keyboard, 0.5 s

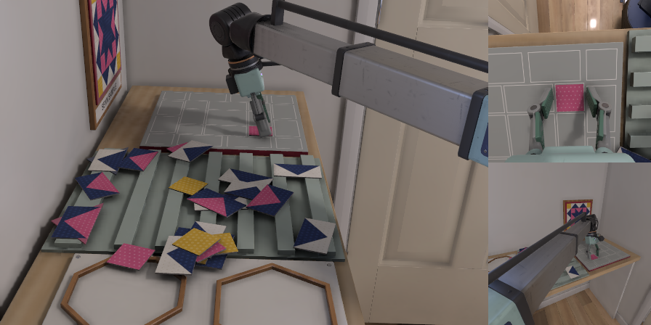R 60 478 1175, 33 94 0, 0 0 -100, 58. Base. Camera 510, 2 44 90, 100 -4 0

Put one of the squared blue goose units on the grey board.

> a27 r30 s21 q12
